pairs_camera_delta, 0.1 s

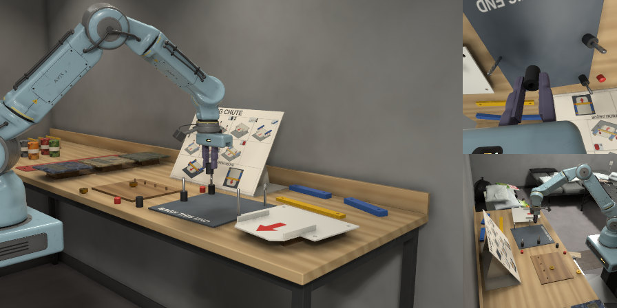R -67 26 1354, -1 99 16, -75 -11 66, 20. Base. Camera 379, 1 -99 -16

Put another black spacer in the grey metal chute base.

position x=+42 y=+5 z=-29 rotation rx=+0.0 ry=+0.1 rz=-0.5 grip=-20
